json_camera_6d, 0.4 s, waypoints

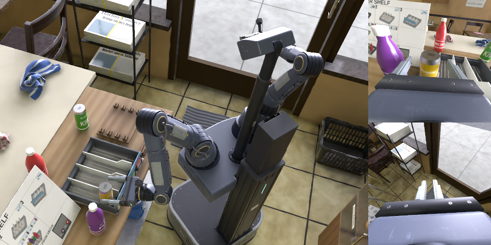R 306 -435 2027, -40 -25 88, 90 -30 33, 16. L -303 269 1579, -99 -4 14, 13 -78 62, 92. Base. Camera 2383, 8 -61 -79
{"right": {"position": [0.306, -0.435, 2.027], "rotation": [-0.180, -0.922, -0.342, 0.897, -0.297, 0.326], "gripper": 0.016}, "left": {"position": [-0.303, 0.269, 1.579], "rotation": [-0.085, -0.626, -0.775, 0.125, -0.778, 0.615], "gripper": 0.092}, "base": [0.000, 0.000, 0.000]}

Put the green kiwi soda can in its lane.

{"right": {"position": [0.307, -0.435, 2.027], "rotation": [-0.181, -0.923, -0.341, 0.898, -0.296, 0.327], "gripper": 0.016}, "left": {"position": [-0.288, 0.217, 1.561], "rotation": [-0.163, -0.649, -0.743, 0.249, -0.756, 0.606], "gripper": 0.092}, "base": [0.000, 0.000, -0.001]}
